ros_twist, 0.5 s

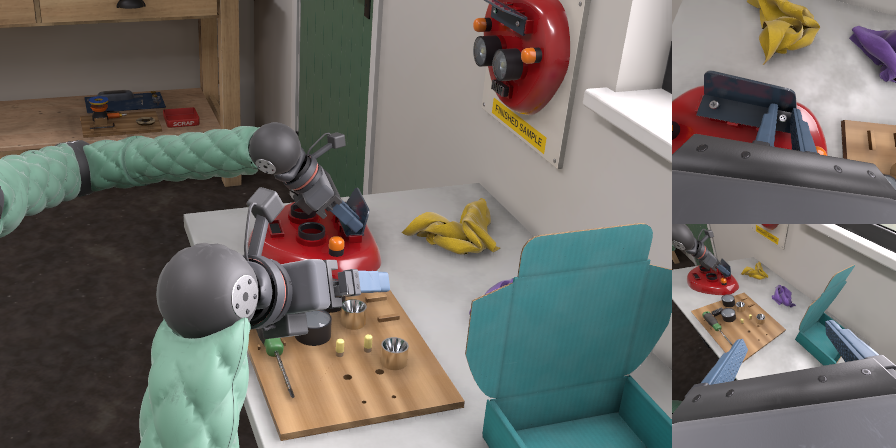R 653 8 1091, 44 79 -43, 87 -26 42, 110. L 622 630 849, 65 23 -72, 33 -95 0, 19. Camera 741 -808 1608, -9 88 -47, 99 12 4

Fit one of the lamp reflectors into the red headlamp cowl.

right_twist: {linear: {x: 0.000, y: 0.000, z: 0.000}, angular: {x: 0.00, y: 0.00, z: 0.00}}
right_gripper: {position: 0.110}
left_twist: {linear: {x: 0.001, y: -0.001, z: 0.028}, angular: {x: 0.00, y: 0.00, z: 0.00}}
left_gripper: {position: 0.017}
